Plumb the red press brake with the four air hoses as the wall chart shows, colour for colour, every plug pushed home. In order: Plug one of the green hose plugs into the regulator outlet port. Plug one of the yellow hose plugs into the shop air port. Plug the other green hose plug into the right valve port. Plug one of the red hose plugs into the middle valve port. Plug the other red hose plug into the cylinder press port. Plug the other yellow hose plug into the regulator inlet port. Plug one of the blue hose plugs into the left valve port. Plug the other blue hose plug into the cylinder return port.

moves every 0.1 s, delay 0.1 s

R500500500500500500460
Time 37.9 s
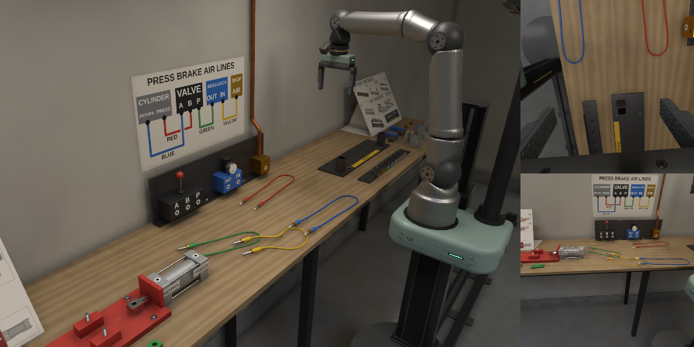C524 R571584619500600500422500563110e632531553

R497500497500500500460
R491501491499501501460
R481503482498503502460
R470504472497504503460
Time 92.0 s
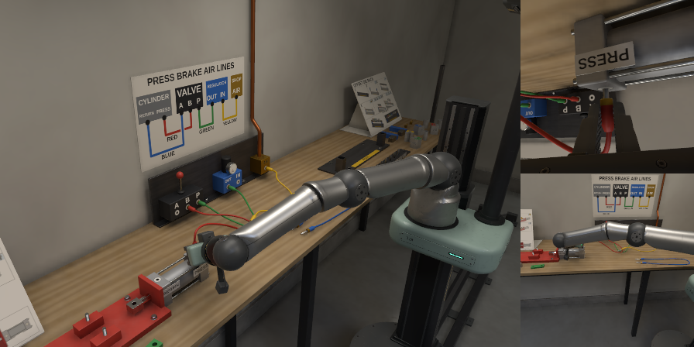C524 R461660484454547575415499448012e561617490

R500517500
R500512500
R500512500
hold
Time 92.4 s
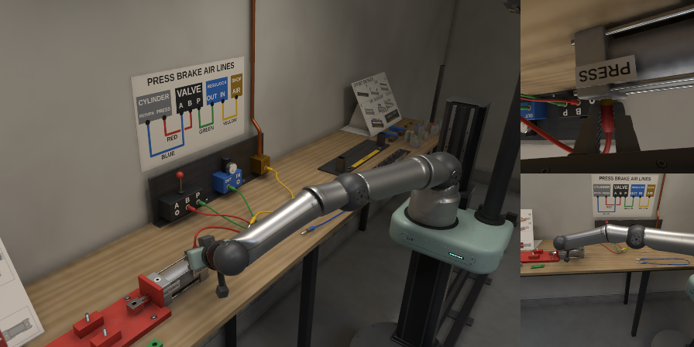C524 R461662484454546576415499448012e561619490

hold
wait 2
R500506500
R500500500
R500499500
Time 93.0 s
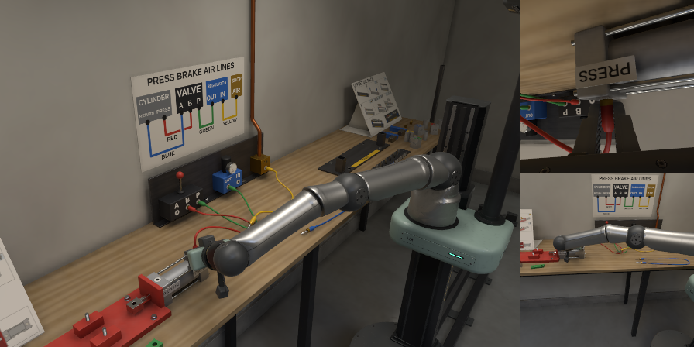C524 R461662484454547575415500448012e561618490

R500498500
hold
hold
hold
R500498500500500500510
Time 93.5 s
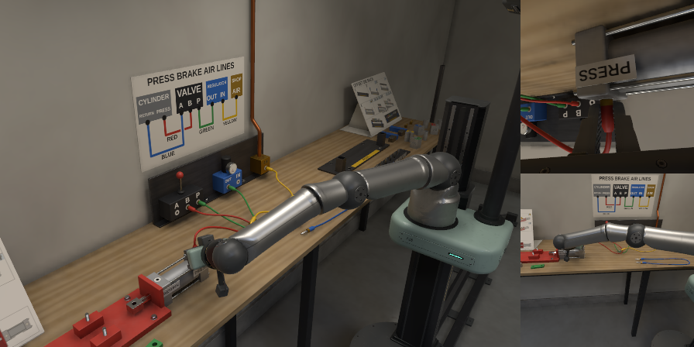C524 R461662484454548575415500448012e561617490

R500499500500500500509
R500500500
hold
R501501499
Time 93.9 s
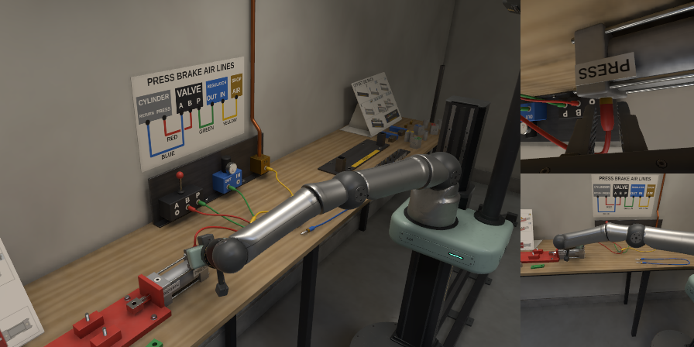C524 R461661484454548575415500448021e561617490

R503497495
R507492491
R516484486498501499500
R526478484495504497500
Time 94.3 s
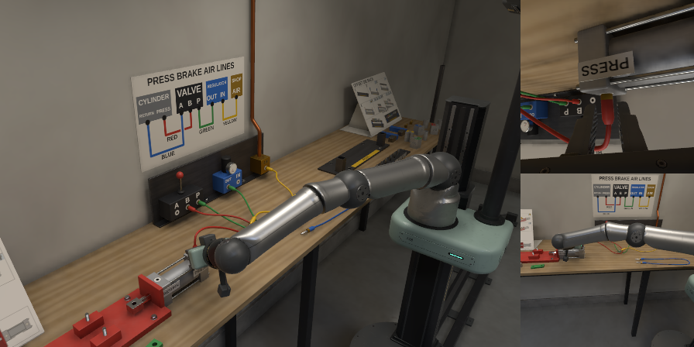C524 R466656479456550574414500449021e562612489

R538482496488508493500e502446516
R546491513482512490504
R549494526479515490500
R549499528477517490500
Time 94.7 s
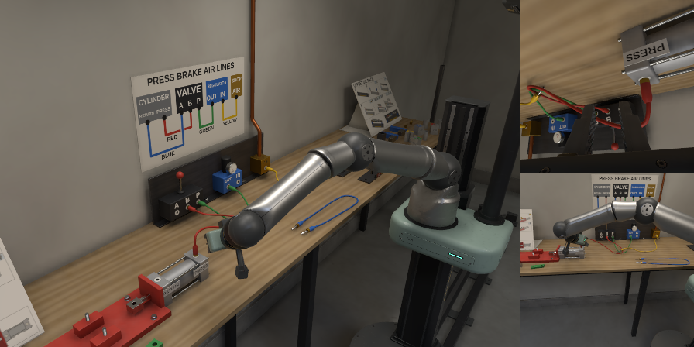C524 R483652483473570566407500463025e564586501

R544501533476517491500
R538501538475517493500
R530502541475517494500
R522503545475516496500e514469564
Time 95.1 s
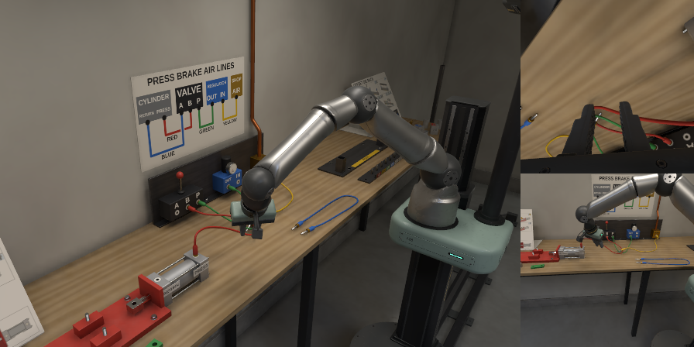C524 R500653499494591541401499487025e569565526

R515504548475516497500e515476564
R510503550476515498500e517481560
R504503550478514500500e517487556
R500503551479514501500
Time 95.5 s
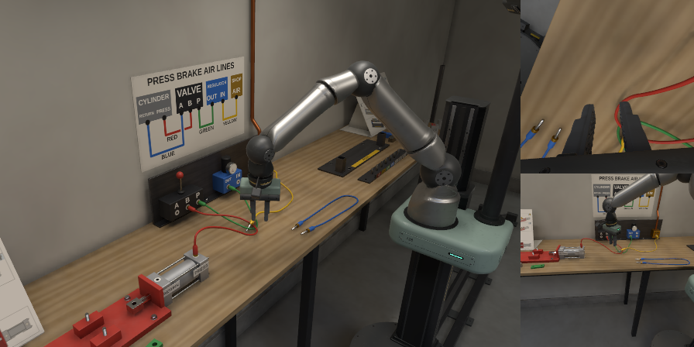C524 R505654522500600503401500512025e577556552

R496503551480513502500
R494504550481512503500
R494504547482512504500
R494502543484511504500
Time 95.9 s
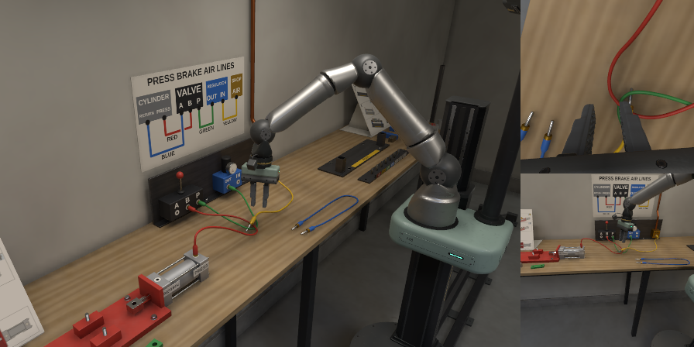C524 R503656544493597476405500530025e584556573

R495501532489507504500
R496501519493504502500
R498501508497502501500
hold
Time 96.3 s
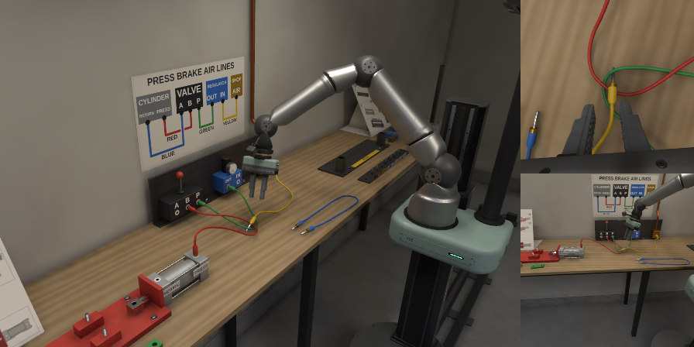C524 R502656551488594468406500535025e588559582

hold
hold
R499505498501501499500
R497511496503503498500
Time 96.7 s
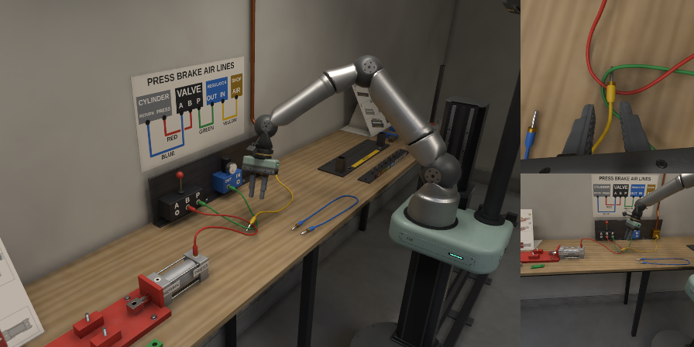C524 R502657551488594469407500536025e587559582

R494519492507505497500
R493526489509506497500
R493529489509506497500
R495528493508506497500
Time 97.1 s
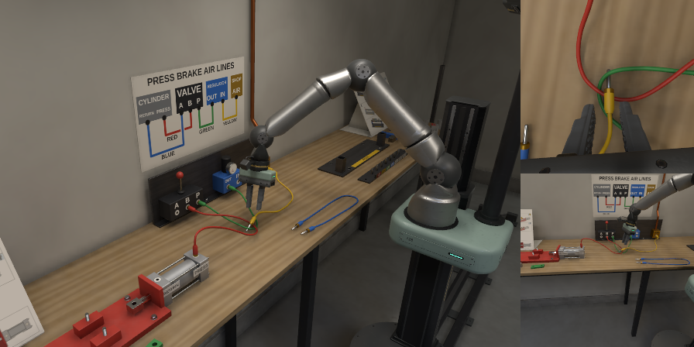C524 R499667547491598480410500543025e579561574

R498524497506504498500
R501519500503502499500
R501513502
R501507502
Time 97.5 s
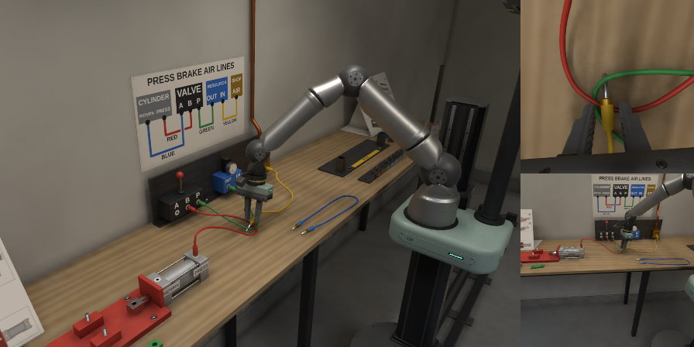C524 R498676547492599486412500547025e574565570

R501503501
hold
hold
R500500500500500499475
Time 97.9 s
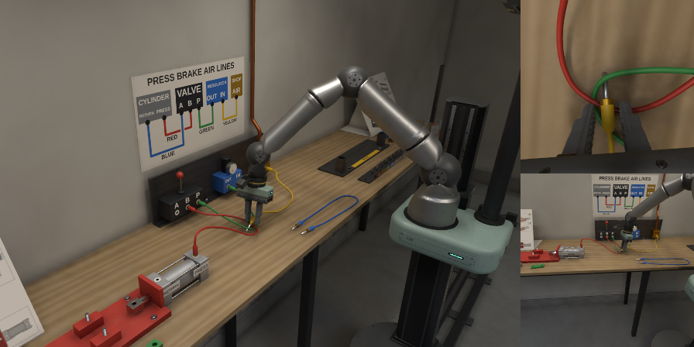C524 R499677547492599486412500547025e574565570

hold
hold
hold
hold
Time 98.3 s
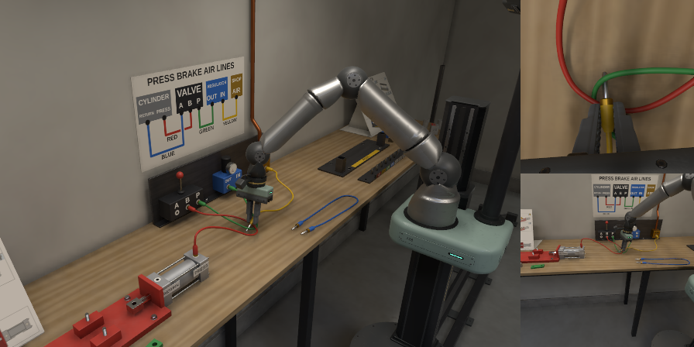C524 R499677547493599486412501547013e574565570

hold
R502498504
R505494510e507496508
R509486517e514491511
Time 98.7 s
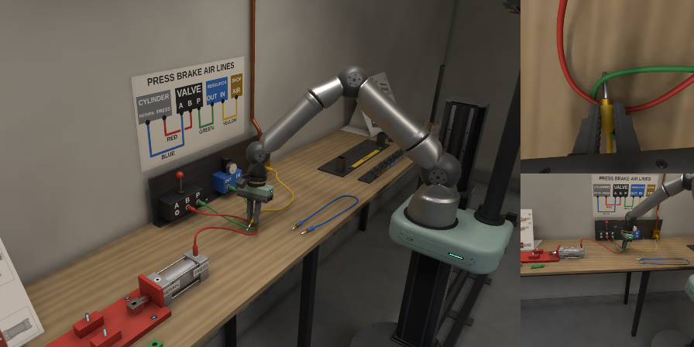C524 R500676549493599486412501547013e575564572

R511479523500501500500e519486511
R510471524500505501500e523482509
R507468522498510501500e524481505
R503477519497517502500e518486503
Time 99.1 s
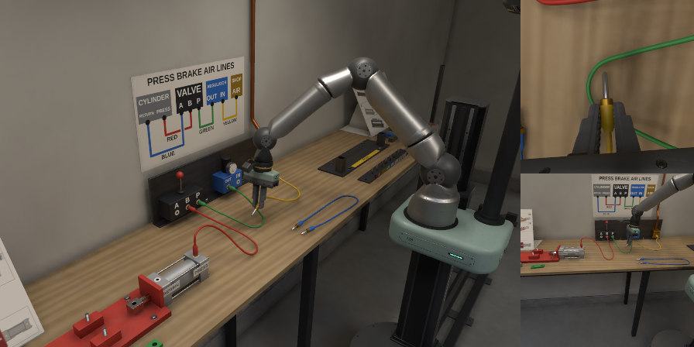C524 R504662560490598485418500557013e585557575

R499490518496523503500e513491502
R498497517496525503500
R498498517497526504500
R498499517497526504500
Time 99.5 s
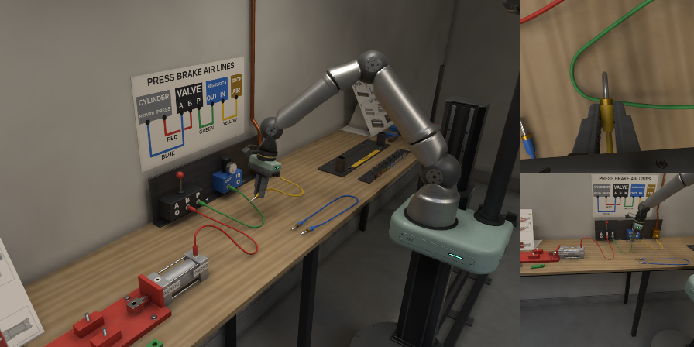C524 R503661567479597486445500584013e590553575

R498499518497525504500
R498500519498525505500
R497501518499526505500
R498502518499526505500
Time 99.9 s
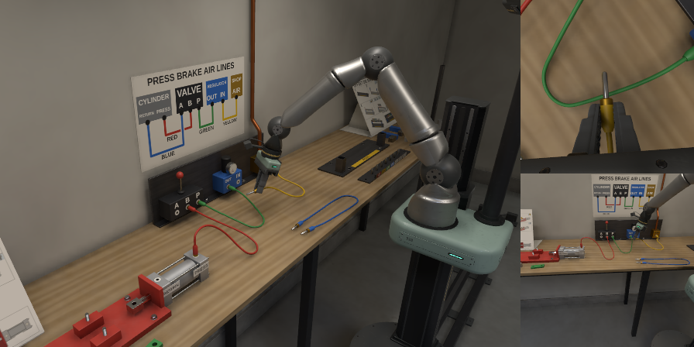C524 R503661574469595492477500597013e592550572

R498503519500525505500
R499503519500525505500
R499504519500526505500
R499505520501526505500
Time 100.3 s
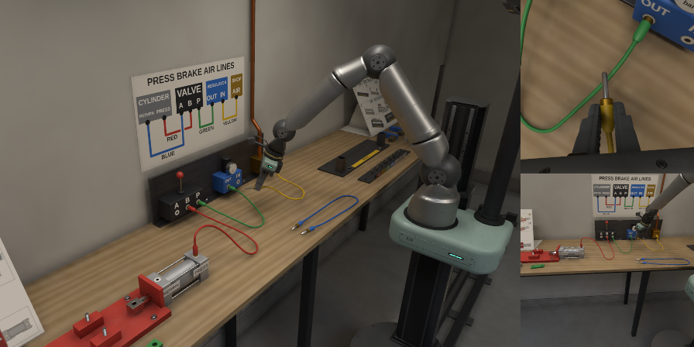C524 R502663583461592506516501599013e591548564

R499505520502525505500
R498507520503526505500
R496509522503525505500
R490511522503519504500
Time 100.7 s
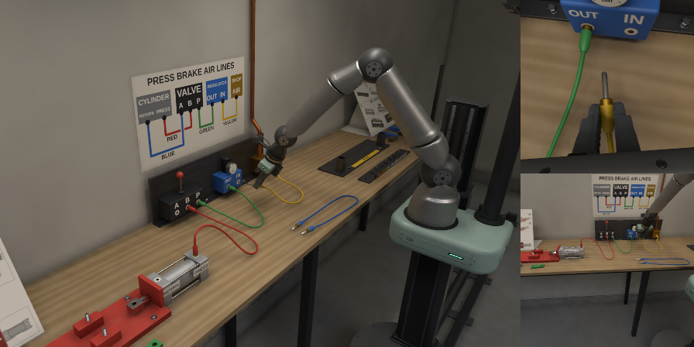C524 R501666592460588524552500585013e584550552

R486512522502513502500
R487511516501507501500
R492507508
R497503504
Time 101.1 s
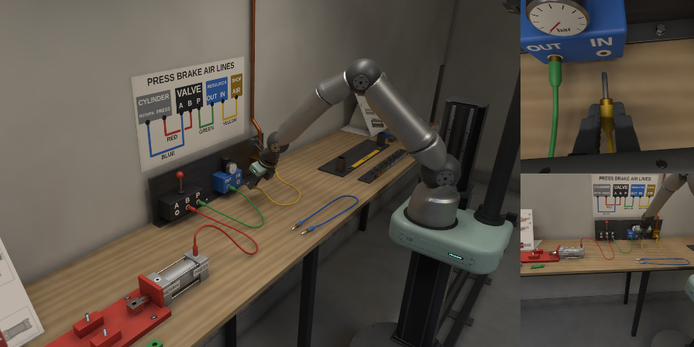C524 R496670599461587531562500578013e576556549

R499501501
hold
hold
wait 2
R496499503
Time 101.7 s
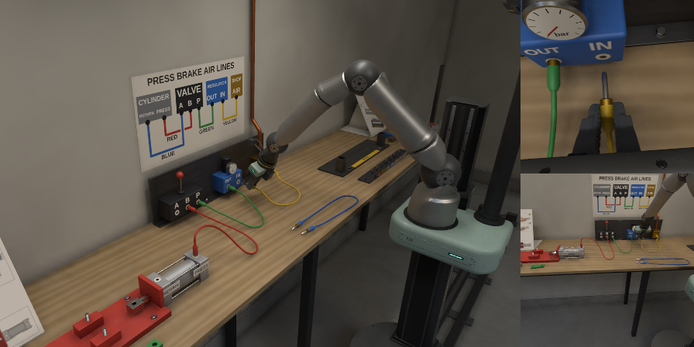C524 R496670599461587530562500578013e576557550

R492498505
R491500506500501499500
R493501505
R493501505
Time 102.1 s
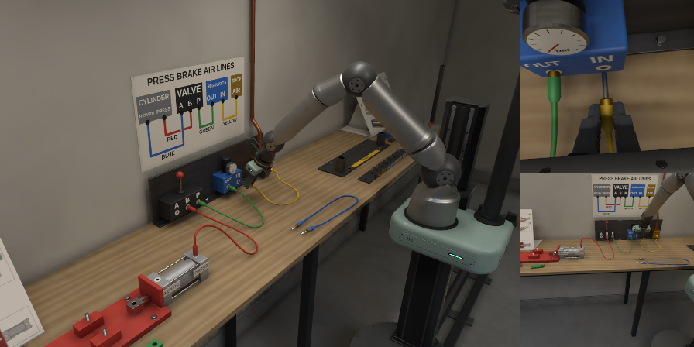C524 R492670602462587531563500578013e574559551

R495500505
hold
R498501501
hold
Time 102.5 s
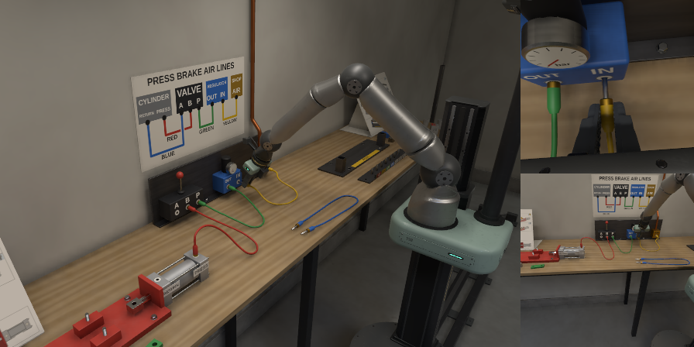C524 R491670603462587531563500578013e573560552

hold
R496500503
R492500506
R490500508
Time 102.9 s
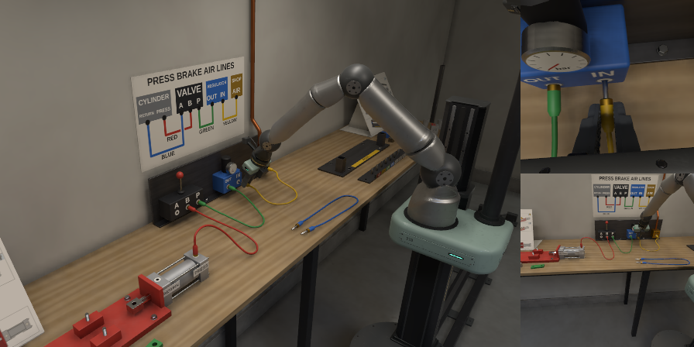C524 R490670604462587531563500578013e573561553

R488501509
R488501509
R486501511
R487500510
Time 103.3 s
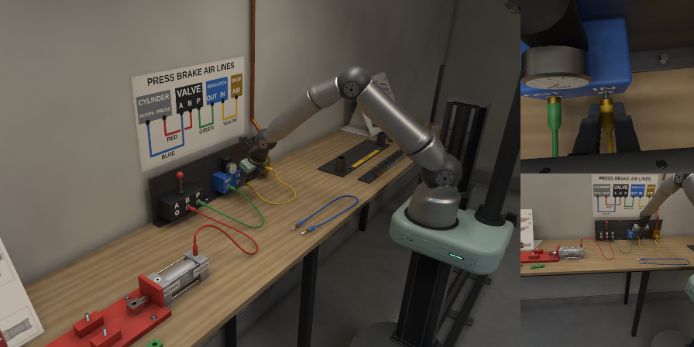C524 R487670607464588530563499578013e571563555

R491500507
hold
hold
R496500503
R500500499
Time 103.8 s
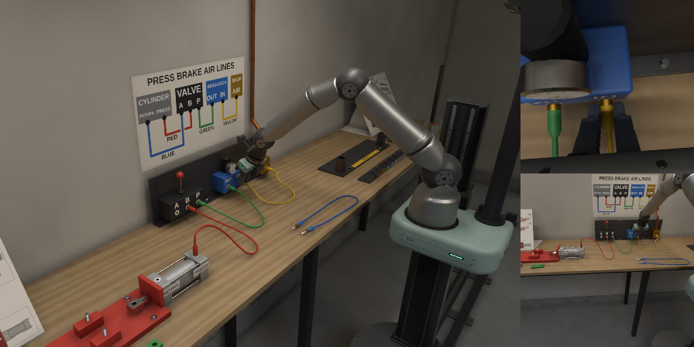C524 R487670607464588530563499578013e571563555

R501500499
hold
hold
R501500499500500500512
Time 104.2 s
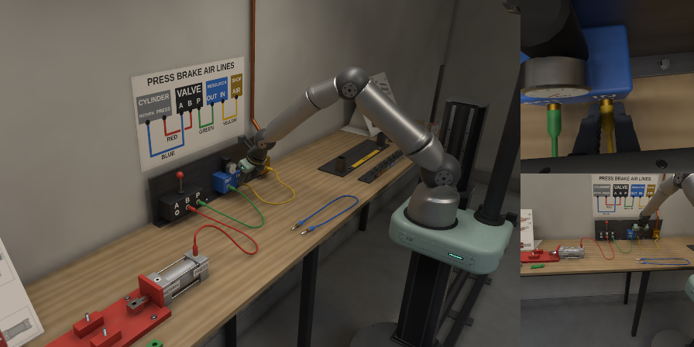C524 R487670607462587531563500578013e571563555

R500500500
hold
R501499500
R503494498
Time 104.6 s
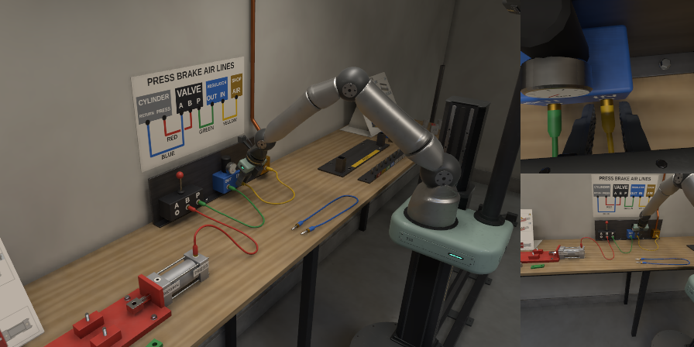C524 R487670607462587531563500578025e571563555

R506488495500499501500
R513482488500494501500
R522479481500488500500
R527484476500481500500
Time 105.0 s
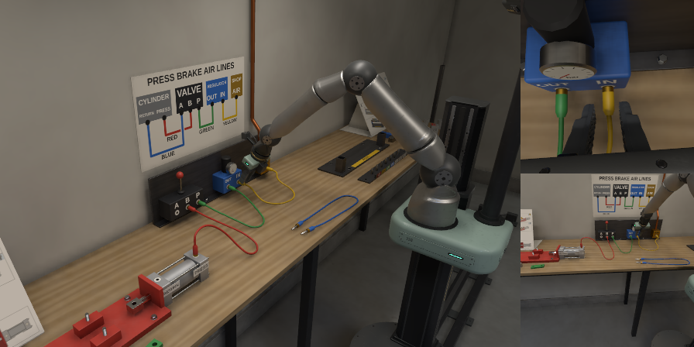C524 R492663601459587527555500583025e579554555

R530492473500476500500
R531497473500473500500
R531498472500473500500
R530499472499473500500
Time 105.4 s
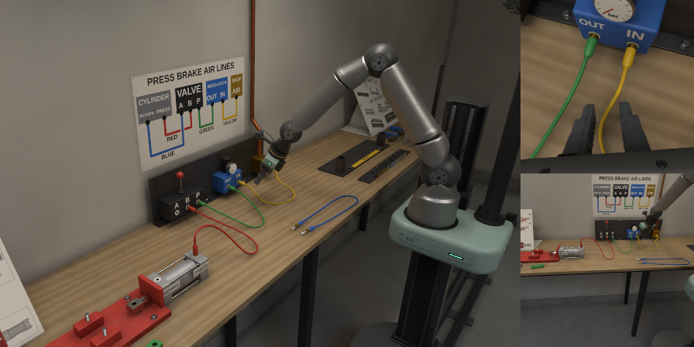C524 R506661589451587510520499598025e596546566

R530500471499472500500
R531502472499472500500
R531503472499472500500
R532504472499472500500
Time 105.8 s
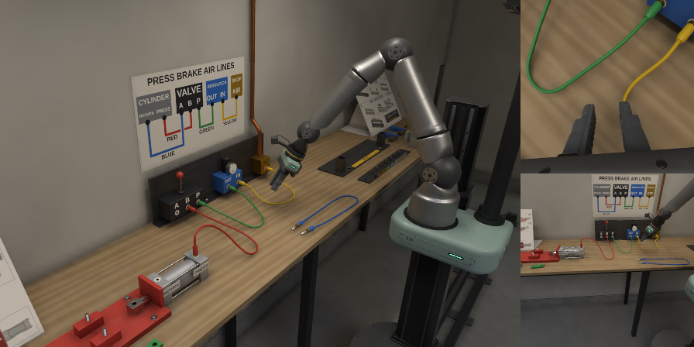C524 R521661575452587487473500596025e610545582

R532505472499473500500
R533505472499473500500
R533506472499473500500e522517535
R531506474499474501500e518518533
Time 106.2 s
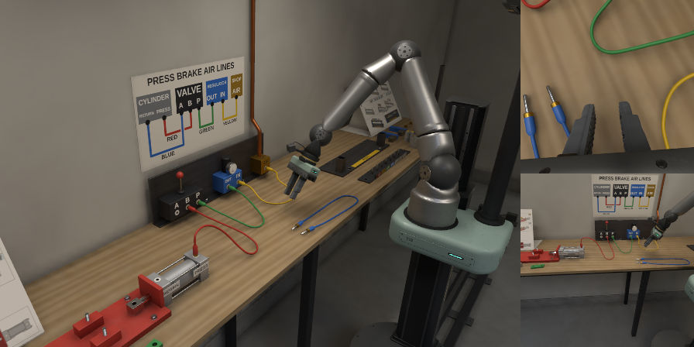C524 R533663564460587471441500581025e621550595

R528505478499477501500e513516525
R521504483499483500500e508512516
R513503490499489499500e504508510
R506502495
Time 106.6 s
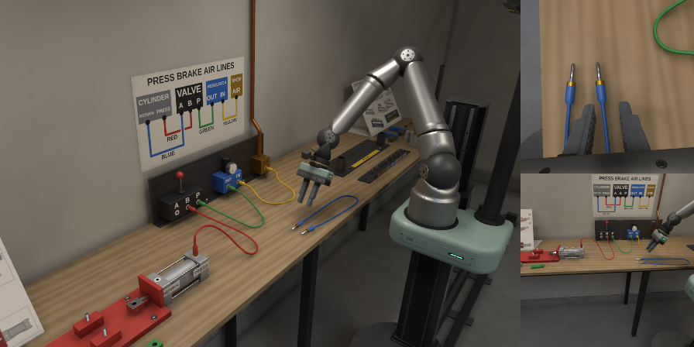C524 R543665557468586461422500562025e625555603

hold
R500500500500500500500
hold
R499500499
R497505496
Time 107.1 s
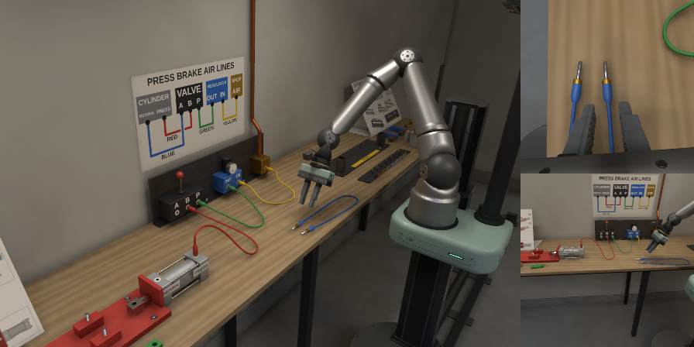C524 R543666556469586460421500562025e625555603

R494510492
R490517487500499500500
R488523485
R490524489
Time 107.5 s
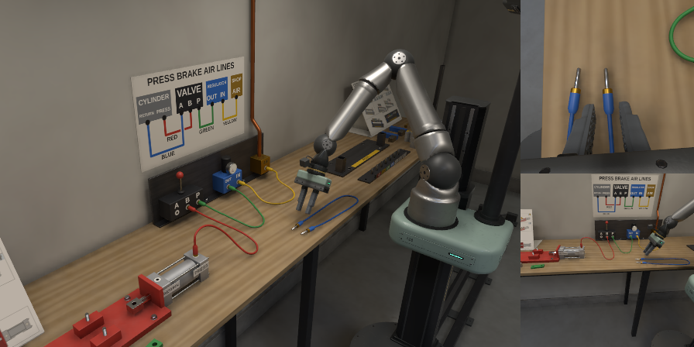C524 R538674550470586460421500561025e615558602

R495521493
R498515497
R499509499
hold
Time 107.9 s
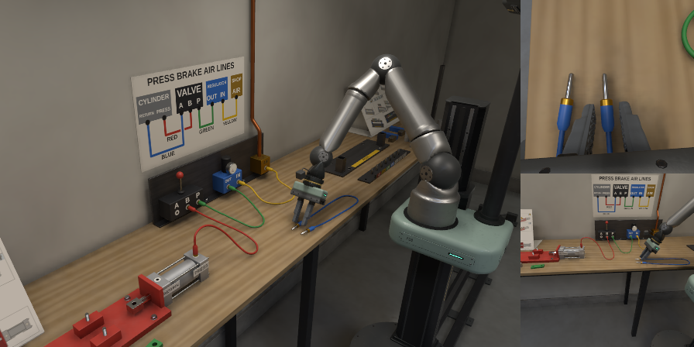C524 R537680549469586460421500561025e607561602

hold
R500500501500500500475
hold
R500500500
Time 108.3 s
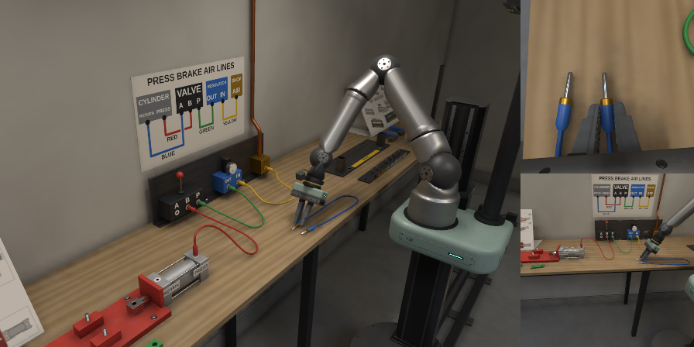C524 R537680549469586460421500561012e607561602

hold
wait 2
R500493500
R499485500500501500500
R494473499500503500500
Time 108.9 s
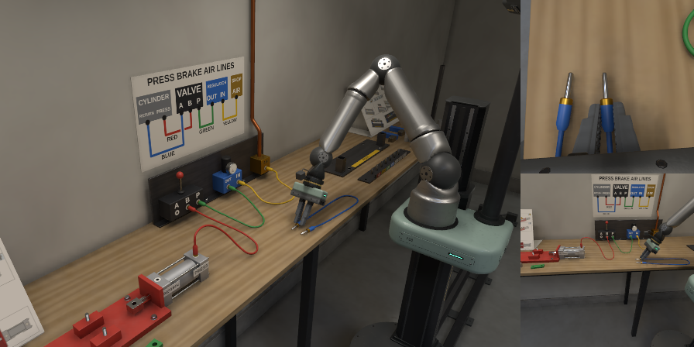C524 R537677549469586460421500561012e610559601

R487463497499505500500
R479457495499508499500
R471457494499513498500
R463463491498518498500
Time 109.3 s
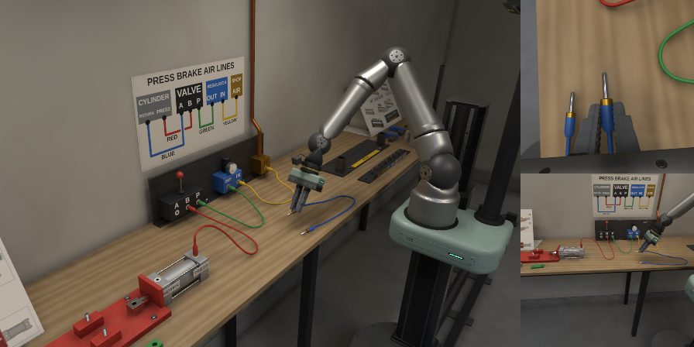C524 R528659548465587464430502571012e614550592

R458470491497521498500
R456479492497523498500
R457487492497524498500
R459492492497525498500
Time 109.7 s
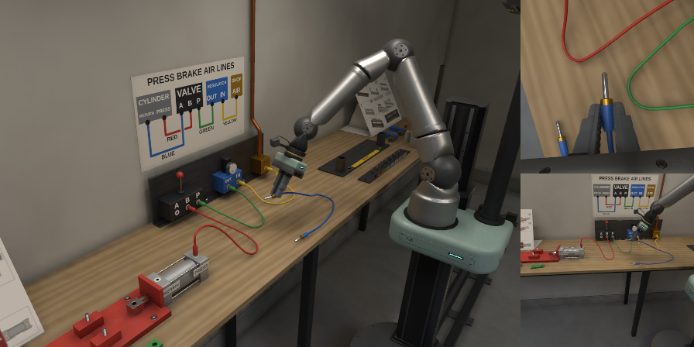C524 R510649544458586473458508591012e606545577

R460495493497525499500
R460497493497525500500
R460500493497525500500
R460502493497525500500
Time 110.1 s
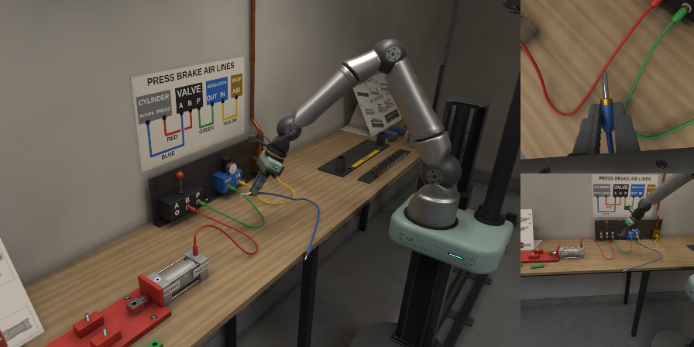C524 R494648541452586484490513599012e594545560

R460504493497525500500
R460506493497525501500
R459510493497525501500
R458517493497525501500
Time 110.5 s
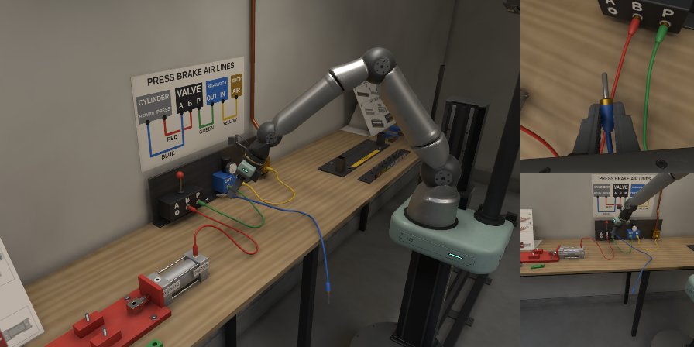C524 R476649538448585498527519594012e581552543

R457524493497523502500
R460531495498519502500
R464535499499515501500
R469531505500509501500
